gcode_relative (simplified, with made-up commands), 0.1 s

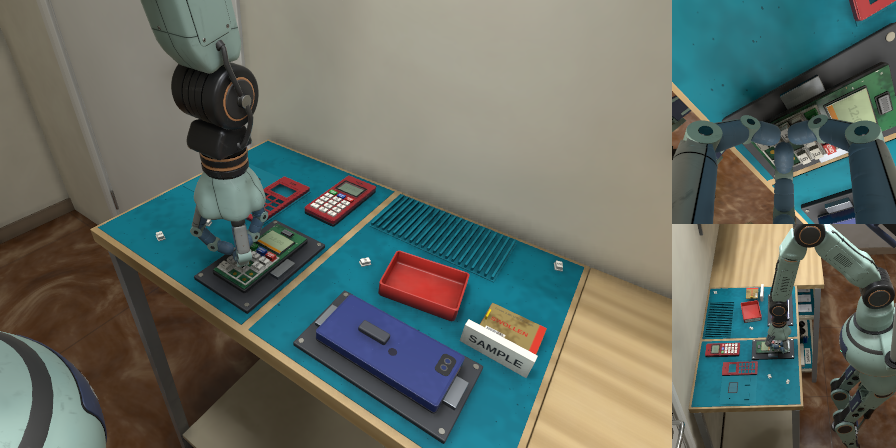R 355 17 31, 0 0 -100, 50 -86 0, 9, tips 0 -12 132, 11 6 133, -11 6 132. Base. Camera 34 -376 471, 66 44 -61, 58 -81 4

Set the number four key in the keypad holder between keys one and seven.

G91 G1 X0.2 Y-0.5 Z-0.3 A0.0 B0.0 C0.0 S0.0
M100 (index) 1.0 0.5 0.4
